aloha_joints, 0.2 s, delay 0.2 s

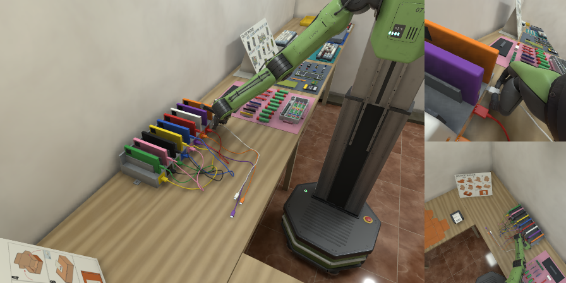R joints 18 35 44 -92 153, 316 -586 23, 5 -31 -95, -98 -22 2, 4, tips 17 33 107, 18 60 108, 7 45 63, -10 43 55. Torso joints 838. Base. Camera 1173 46 789, -62 -47 -63, -59 80 -2
[0.310, 0.604, 0.762, -1.610, 2.676, 0.04, 0.017, 0.033, 0.107, 0.018, 0.060, 0.108, 0.007, 0.045, 0.063, -0.010, 0.043, 0.055, 0.838, 0.000, 0.000, 0.000]

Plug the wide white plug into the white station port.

[0.340, 0.610, 0.700, -1.571, 2.668, 0.00, 0.022, 0.057, 0.092, 0.024, 0.037, 0.091, 0.007, 0.045, 0.063, -0.010, 0.043, 0.055, 0.838, 0.000, 0.000, 0.000]
